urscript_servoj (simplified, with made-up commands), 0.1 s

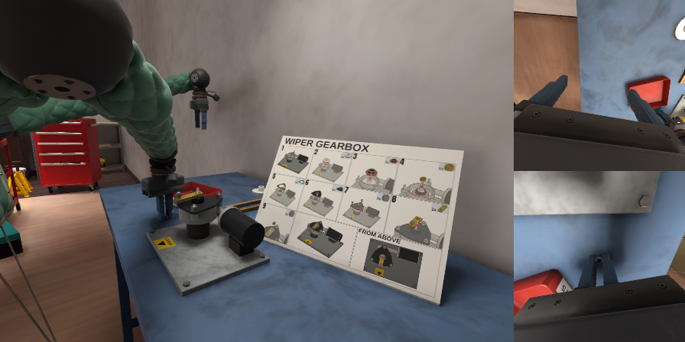R joints 110 45 -118 128 -87 71 -32, 592 -148 877, 0 0 -100, -93 -36 0, 12. L joints 106 48 -91 95 102 -100 49, 809 276 1124, 0 0 -100, 0 -100 0, 110. Torso joints 583. Camera 518 -903 1183, 44 87 -22, 90 -44 3
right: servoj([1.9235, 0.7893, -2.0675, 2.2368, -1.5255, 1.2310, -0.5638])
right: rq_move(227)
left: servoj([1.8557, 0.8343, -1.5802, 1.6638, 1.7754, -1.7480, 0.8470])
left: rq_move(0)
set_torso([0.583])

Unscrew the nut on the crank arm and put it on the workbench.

right: servoj([1.9236, 0.7886, -2.0688, 2.2394, -1.5349, 1.2300, -0.5575])
right: rq_move(199)
